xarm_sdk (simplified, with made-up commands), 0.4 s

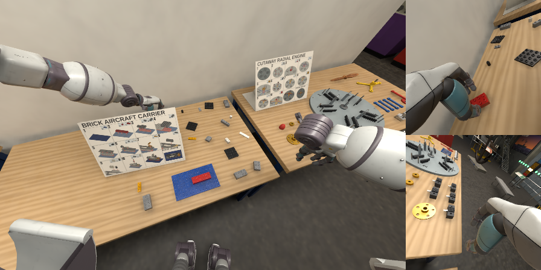R 490 -424 147, 0 0 -100, 1 -100 0, 43, tips 21 26 153, 30 89 154, 6 90 154. L 763 383 52, 0 0 -100, -93 37 0, 43, tips 21 -27 153, 30 -90 155, 6 -90 155. Base. Camera 149 8 735, 58 7 -81, 12 -99 0
right.set_servo_cartesian([490.1, -423.6, 147.0, 179.9, 0.1, 0.3])
right.set_gripper_position(307)
right.move_thumb(21.4, 26.3, 153.3)
right.move_index(29.7, 89.5, 154.4)
right.move_middle(5.9, 89.9, 154.4)
left.set_servo_cartesian([762.7, 383.3, 52.1, -179.9, -0.2, -111.6])
left.set_gripper_position(305)
left.move_thumb(21.3, -26.6, 153.1)
left.move_index(30.2, -89.8, 154.6)
left.move_middle(5.6, -89.6, 154.6)
base.move(0.0, 0.0, 0.0)

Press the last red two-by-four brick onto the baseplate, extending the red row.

right.set_servo_cartesian([489.6, -423.2, 146.6, 179.9, 0.1, 0.3])
right.move_thumb(21.6, 25.9, 153.4)
right.move_index(29.7, 89.5, 153.8)
right.move_middle(5.9, 89.2, 154.5)
left.set_servo_cartesian([762.1, 383.3, 51.3, -180.0, -0.1, -111.7])
left.set_gripper_position(304)
left.move_thumb(21.5, -26.9, 153.1)
left.move_middle(5.6, -89.1, 154.5)
base.move(0.1, 0.0, 0.0)
